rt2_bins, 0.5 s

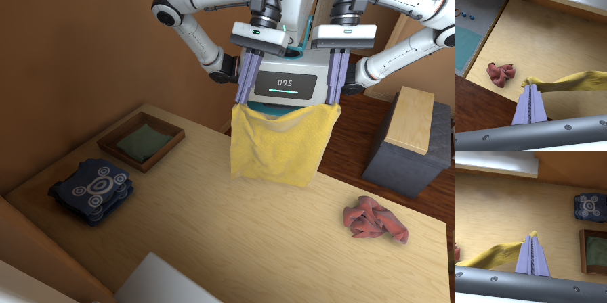R 390 -120 362, 43 -19 -88, -40 -92 0, 2. L 351 110 362, 41 7 -91, 17 -98 0, 2. Base. Camera 906 -62 690, -69 -13 -71, -18 98 0

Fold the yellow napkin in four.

0 128 128 128 128 128 128 254 128 128 128 128 128 128 255 128 128 128
